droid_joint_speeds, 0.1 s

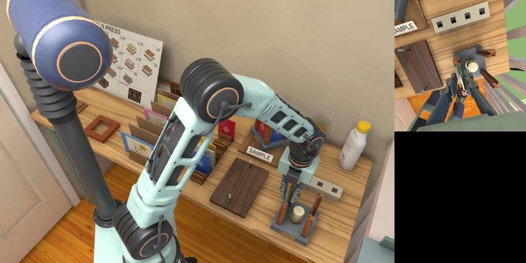R joints -26 26 -10 111 7 42 -38, 465 131 963, 1 0 -100, 75 -66 1, 20. Torso joints 394. Base. Camera 117 -354 1846, 9 67 -73, 98 -17 -3

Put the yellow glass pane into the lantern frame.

[-0.23, -0.37, -0.18, -0.13, -0.06, 0.52, 0.73, 0.88, 0.001, 0.000, 0.000, 0.00]
